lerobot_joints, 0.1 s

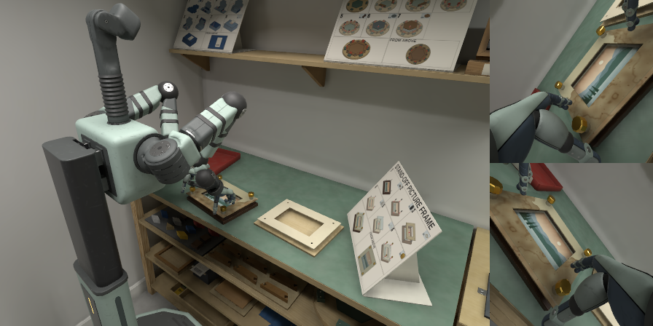R joints 114 -1 33 142 57 53 41, 351 -128 930, 0 0 -100, 100 6 0, 81, tips 13 -10 103, 20 89 104, 5 89 105, -8 33 58. L joints 110 -1 43 137 65 47 40, 365 87 931, 1 0 -100, -100 7 0, 81, tips 12 11 103, 20 -89 104, 5 -90 105, -8 -34 55. Torso joints 825. Base. Camera -343 -886 1617, 66 61 -43, 68 -74 -1
{"right_j1.pos": 114.0, "right_j2.pos": -1.1, "right_j3.pos": 33.0, "right_j4.pos": 142.2, "right_j5.pos": 56.7, "right_j6.pos": 53.0, "right_j7.pos": 40.8, "right_grip.pos": 100, "right_thumb_x.pos": 12.8, "right_thumb_y.pos": -10.3, "right_thumb_z.pos": 103.3, "right_index_x.pos": 19.7, "right_index_y.pos": 88.7, "right_index_z.pos": 104.3, "right_middle_x.pos": 4.9, "right_middle_y.pos": 89.4, "right_middle_z.pos": 105.3, "right_ring_x.pos": -8.5, "right_ring_y.pos": 33.0, "right_ring_z.pos": 57.5, "left_j1.pos": 110.4, "left_j2.pos": -0.9, "left_j3.pos": 43.1, "left_j4.pos": 136.5, "left_j5.pos": 65.5, "left_j6.pos": 46.5, "left_j7.pos": 40.4, "left_grip.pos": 100, "left_thumb_x.pos": 12.3, "left_thumb_y.pos": 10.7, "left_thumb_z.pos": 103.2, "left_index_x.pos": 19.6, "left_index_y.pos": -89.0, "left_index_z.pos": 104.4, "left_middle_x.pos": 5.0, "left_middle_y.pos": -89.6, "left_middle_z.pos": 105.0, "left_ring_x.pos": -8.1, "left_ring_y.pos": -33.8, "left_ring_z.pos": 55.2, "t1.pos": 824.8, "forward.pos": 0.0, "left.pos": 0.0, "turn_left.pos": 0.0}

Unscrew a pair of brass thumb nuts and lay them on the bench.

{"right_j1.pos": 113.5, "right_j2.pos": 2.4, "right_j3.pos": 32.8, "right_j4.pos": 142.1, "right_j5.pos": 53.6, "right_j6.pos": 54.6, "right_j7.pos": 33.1, "right_grip.pos": 92, "right_thumb_x.pos": 12.8, "right_thumb_y.pos": -3.6, "right_thumb_z.pos": 104.4, "right_index_x.pos": 19.6, "right_index_y.pos": 79.2, "right_index_z.pos": 105.4, "right_middle_x.pos": 4.9, "right_middle_y.pos": 82.7, "right_middle_z.pos": 105.3, "right_ring_x.pos": -8.1, "right_ring_y.pos": 33.5, "right_ring_z.pos": 56.0, "left_j1.pos": 110.6, "left_j2.pos": 4.9, "left_j3.pos": 41.6, "left_j4.pos": 137.1, "left_j5.pos": 56.8, "left_j6.pos": 50.2, "left_j7.pos": 23.3, "left_grip.pos": 94, "left_thumb_x.pos": 12.3, "left_thumb_y.pos": 4.0, "left_thumb_z.pos": 104.2, "left_index_x.pos": 19.5, "left_index_y.pos": -82.2, "left_index_z.pos": 105.4, "left_middle_x.pos": 5.0, "left_middle_y.pos": -82.0, "left_middle_z.pos": 105.0, "left_ring_x.pos": -8.1, "left_ring_y.pos": -33.4, "left_ring_z.pos": 55.6, "t1.pos": 825.8, "forward.pos": 0.0, "left.pos": -0.1, "turn_left.pos": 0.0}
